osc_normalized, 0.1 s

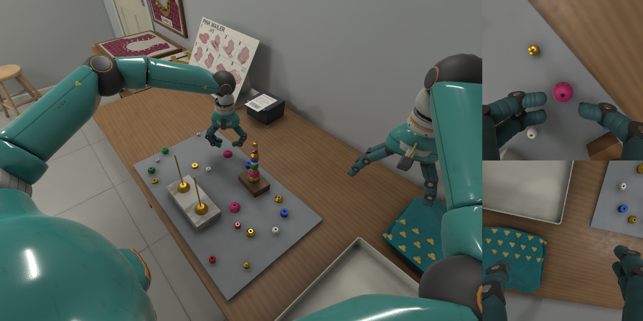R 595 -343 224, 0 1 -100, 0 100 1, 126, tips 0 -75 146, 12 74 147, -12 74 147. L 633 139 55, 0 1 -100, 49 -87 -1, 35, tips 0 26 129, 12 -26 130, -12 -26 130. Base. Camera 135 -301 642, 56 43 -71, 59 -80 -2

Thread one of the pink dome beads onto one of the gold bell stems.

[0.000, 0.000, 0.000, 0.000, 0.000, 0.000, -1.00, 0.000, 0.000, 0.000, 0.000, 0.000, 0.000, 0.000, 0.000, 0.000, -0.001, 0.000, -0.045, 0.000, 0.000, 0.000, 0.45, 0.000, 0.000, 0.000, 0.000, 0.000, 0.000, 0.000, 0.000, 0.000, 0.000, 0.000, 0.000]
